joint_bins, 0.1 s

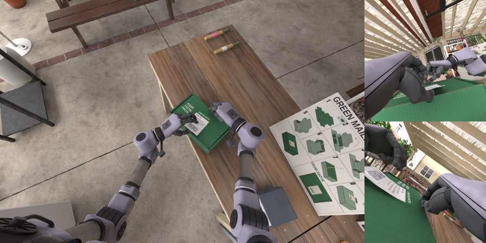R joints 18 -3 54 -93 54 75, 579 -11 88, 36 57 -74, 40 62 67, 0, tips 16 47 121, 21 54 126, 5 49 125, -12 42 59, -27 39 53. L joints -6 -3 76 -68 50 78, 470 51 109, 45 -74 -50, -58 18 -80, 41, tips 16 -16 123, 23 -71 125, 5 -74 125, -11 -40 66, -27 -38 59. Torso joints 683. Base. Camera 213 17 811, 35 11 -93, 31 -95 0

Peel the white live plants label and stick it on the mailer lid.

125 128 137 123 128 135 0 128 129 127 128 127 128 128 128 128 128 128 128 128 128 128 122 131 138 128 127 133 111 128 127 128 128 128 128 128 129 128 128 128 128 128 128 128 128 128 128 128
